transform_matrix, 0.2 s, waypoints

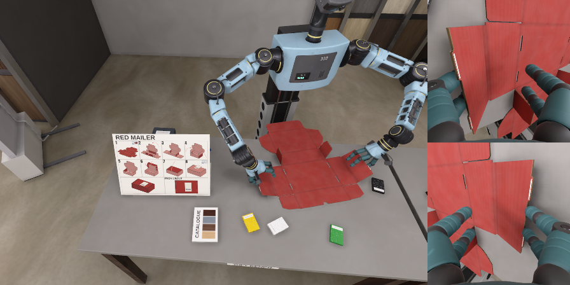R 458 -288 60, -1 53 -84, 0 -84 -53, 72, tips 19 -44 131, 19 44 131, -19 44 131, -19 -44 131. L 462 178 60, 0 -53 -85, 0 -85 53, 72, tips 19 44 131, 19 -44 131, -19 -44 131, -19 43 131. Base. Camera 1011 -606 986, -65 10 -75, 16 99 -1
right matrix: 1.000 -0.002 -0.005 0.458 0.002 -0.845 0.535 -0.288 -0.005 -0.535 -0.845 0.060; gripper: 0.072; thumb: 0.019 -0.044 0.131; index: 0.019 0.044 0.131; middle: -0.019 0.044 0.131; ring: -0.019 -0.044 0.131
left matrix: 1.000 0.001 -0.005 0.462 -0.002 -0.846 -0.533 0.178 -0.004 0.533 -0.846 0.060; gripper: 0.072; thumb: 0.019 0.044 0.131; index: 0.019 -0.044 0.131; middle: -0.019 -0.044 0.131; ring: -0.019 0.043 0.131
base: 0.000 0.000 0.000

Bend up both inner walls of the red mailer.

right matrix: 1.000 -0.008 0.001 0.459 -0.007 -0.776 0.630 -0.265 -0.004 -0.630 -0.776 0.052; thumb: 0.019 -0.045 0.131; middle: -0.019 0.043 0.131; ring: -0.019 -0.045 0.131
left matrix: 1.000 0.006 0.002 0.461 0.006 -0.774 -0.633 0.153 -0.002 0.633 -0.774 0.052; thumb: 0.019 0.043 0.131; middle: -0.019 -0.045 0.131
